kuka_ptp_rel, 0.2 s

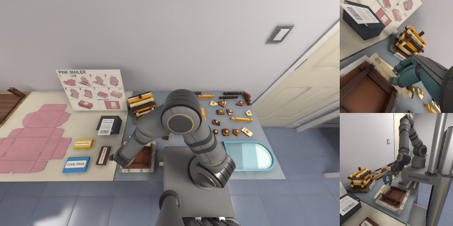R joints -46 32 40 123 104 -59 -41, 203 350 98, 1 0 -100, 100 2 1, 10, tips 13 29 105, 18 51 105, 3 50 106. Torso joints 587. Base. Head 0 58. Camera 7 160 745, 53 0 -85, 0 -100 0

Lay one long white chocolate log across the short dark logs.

PTP_REL {A1 -0.57, A2 1.80, A3 -0.77, A4 -0.25, A5 -1.66, A6 0.45, A7 1.15}
GRIP(0.0)
